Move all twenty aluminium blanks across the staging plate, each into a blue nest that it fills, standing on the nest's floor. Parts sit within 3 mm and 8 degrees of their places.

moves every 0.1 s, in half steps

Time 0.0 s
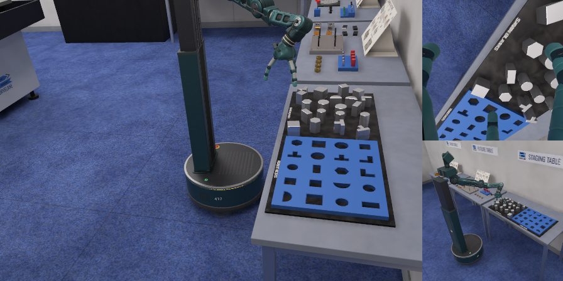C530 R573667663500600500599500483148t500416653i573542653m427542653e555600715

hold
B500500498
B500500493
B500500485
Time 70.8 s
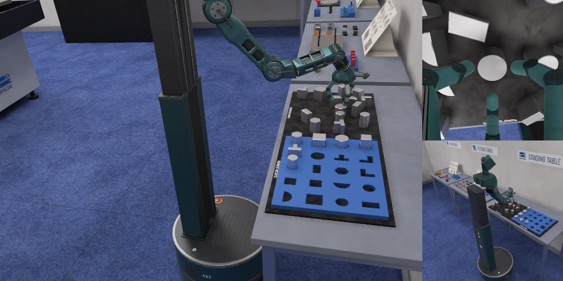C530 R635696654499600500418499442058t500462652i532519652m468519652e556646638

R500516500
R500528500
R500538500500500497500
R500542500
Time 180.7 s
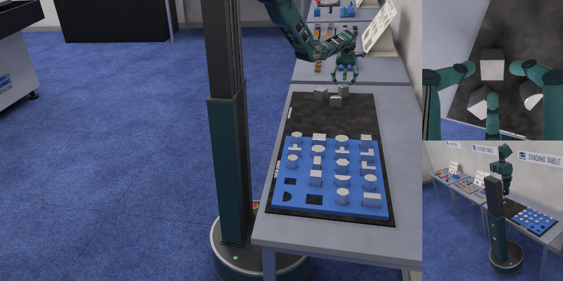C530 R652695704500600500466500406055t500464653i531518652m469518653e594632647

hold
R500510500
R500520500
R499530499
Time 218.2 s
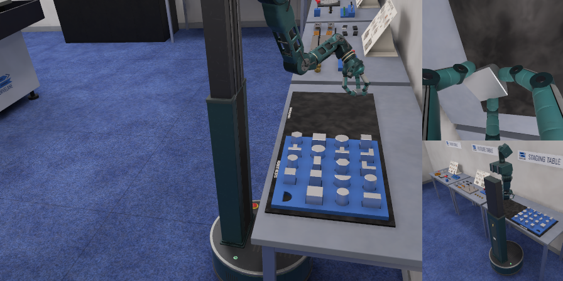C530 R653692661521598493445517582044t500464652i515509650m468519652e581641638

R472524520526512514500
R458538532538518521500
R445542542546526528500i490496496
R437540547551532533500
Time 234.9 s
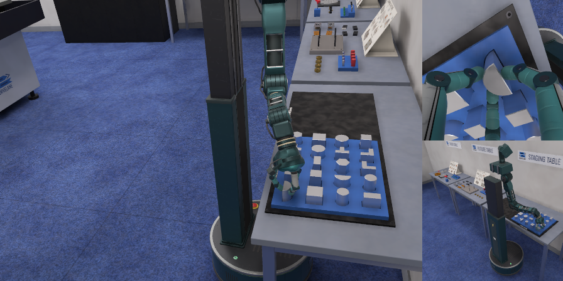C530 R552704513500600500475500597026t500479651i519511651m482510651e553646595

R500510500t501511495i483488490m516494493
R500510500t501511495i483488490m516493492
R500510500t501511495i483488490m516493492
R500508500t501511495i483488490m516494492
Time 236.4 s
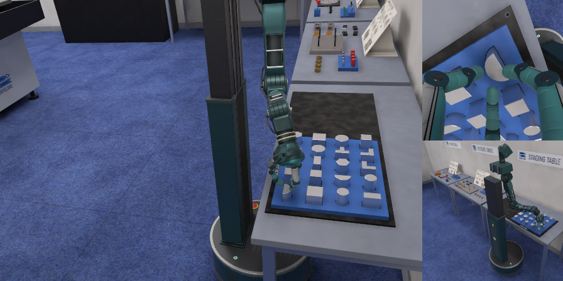C530 R552696513500600499475501597031t500476651i521512651m480512652e553646595

R502390524t500486501i512507501m488507500
R503390540t500484502i514508501m485509501
R505398552t500488501
R505412558
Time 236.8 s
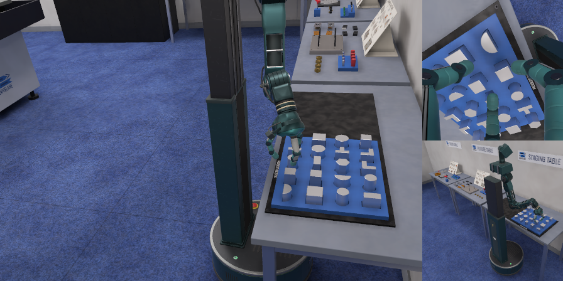C530 R552673520500600499475501597063t500460653i534520652m466520653e553646596

R505436547
R503458531t500499500
R500480514
hold
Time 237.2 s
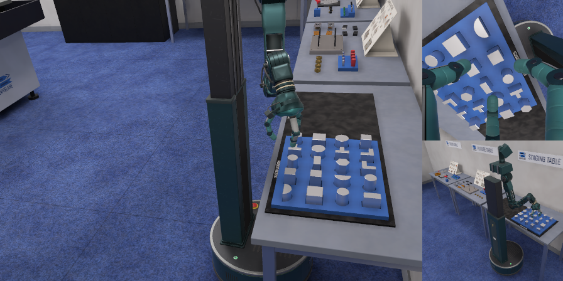C530 R553662528500600499475501597068t500458652i536521652m464521653e553646596

hold
hold
R501500501
hold
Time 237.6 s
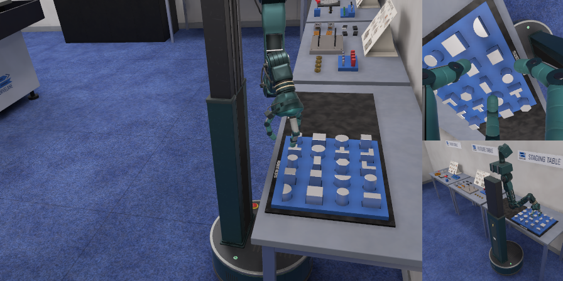C530 R553662527500600500475500597068t500458652i536521652m464521653e553646596

hold
hold
hold
hold
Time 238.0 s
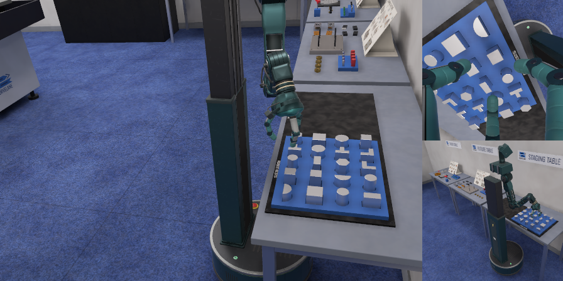C530 R553663527500600500475500597068t500458652i536521652m464521653e553646596

hold
hold
hold
hold
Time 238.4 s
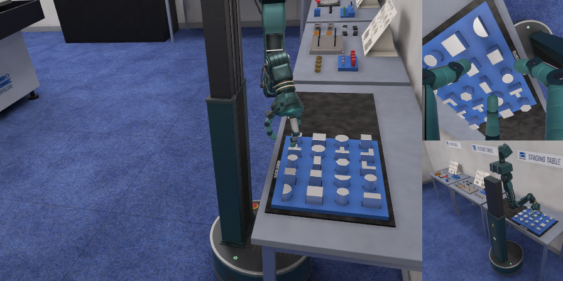C530 R553663528500600500475500597068t500458652i536521652m464521653e553646596

done
